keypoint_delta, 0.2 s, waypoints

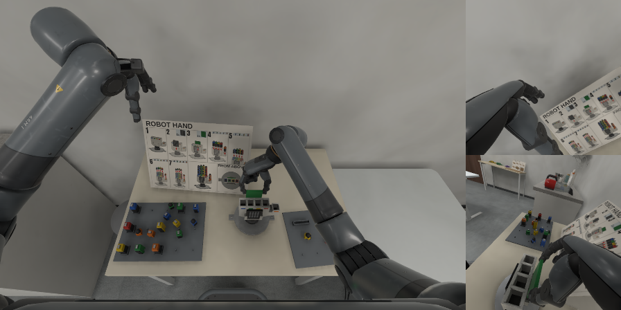R 72 635 336, 1 93 -36, -99 6 13, 34, tips 18 10 124, 26 77 125, 6 45 63, -14 42 56. L -233 339 435, 0 100 0, 0 0 -100, 96, tips 17 13 122, 29 -106 123, 6 -107 125, -18 -107 121. Base. Head 0 53. Camera 801, 0 79 61, 100 0 0

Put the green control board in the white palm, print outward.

R500510504485497494515495490t501511499i499491499m500500500r500500500 L501499500 B500500501 E501498
